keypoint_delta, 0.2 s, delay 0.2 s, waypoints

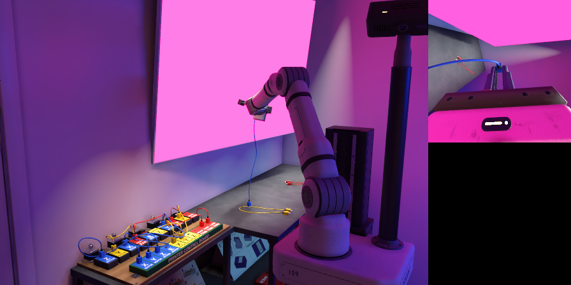R 247 176 1871, 32 18 93, 20 -97 12, 11. Base. Camera 654, 0 18 98, 100 0 0

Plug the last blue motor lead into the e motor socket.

R500500500503489501498510499 B601498492
